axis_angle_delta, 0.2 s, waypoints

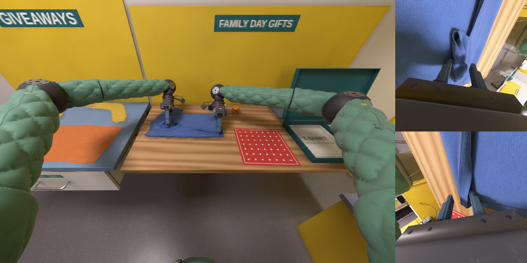R 710 -116 32, -64 0 -76, 76 0 -64, 37. L 779 171 33, -64 0 -76, -76 0 64, 41. Base. Head 0 40. Camera 151 0 502, 76 0 -65, 0 -100 0

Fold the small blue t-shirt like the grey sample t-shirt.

right position: -0.2 0.0 0.1; rotation: 0.00 -1.00 0.00 7.7; gripper: 4.3
left position: -0.4 0.2 0.1; rotation: 0.00 -1.00 0.00 7.8; gripper: 4.9
base: 0.0 0.0 0.0
